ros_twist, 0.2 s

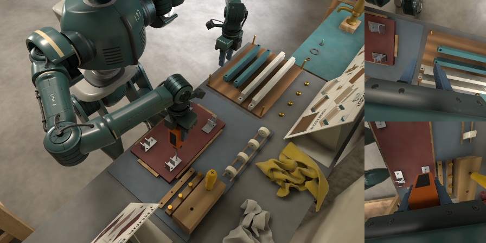R 422 -78 205, 0 0 -100, 100 8 0, 42. L 324 314 195, 0 -2 -100, -1 100 -2, 40. Base. Camera 754 -457 963, -37 45 -81, 75 66 2

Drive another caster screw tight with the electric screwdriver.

right_twist: {linear: {x: 0.002, y: 0.010, z: 0.049}, angular: {x: 0.00, y: 0.00, z: 0.00}}
right_gripper: {position: 0.030}
left_twist: {linear: {x: 0.000, y: 0.000, z: 0.000}, angular: {x: 0.00, y: 0.00, z: 0.00}}
left_gripper: {position: 0.040}
cmd_vel: {linear: {x: 0.000, y: 0.000}, angular: {z: 0.00}}
